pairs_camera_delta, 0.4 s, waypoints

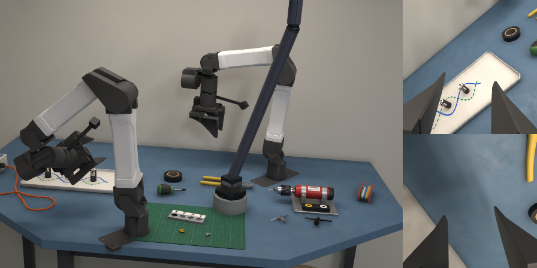R 60 -11 1739, -5 92 39, -27 36 -89, 68. L -304 44 1436, 31 7 95, 57 78 -24, 68. Camera 669, 5 -95 -31

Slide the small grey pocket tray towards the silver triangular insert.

R: position x=+10 y=+7 z=-40 rotation rx=+4.4 ry=-20.4 rz=-7.0 | L: position x=+76 y=-2 z=+21 rotation rx=-1.2 ry=+24.2 rz=+37.0
